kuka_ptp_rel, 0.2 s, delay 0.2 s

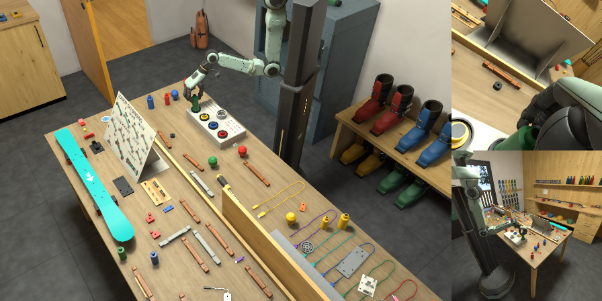R joints -38 -8 117 14 -75 -22, 370 312 966, 0 0 -100, 49 87 0, 28, tips 19 32 148, 31 78 150, 7 79 150, -13 51 68. Torso joints 812. Base. Camera -771 1651 2298, 40 -58 -71, -82 -57 0

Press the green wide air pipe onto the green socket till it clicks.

PTP_REL {A1 -0.04, A2 0.27, A3 -2.15, A4 0.11, A5 1.65, A6 -0.39}
GRIP(12.7)
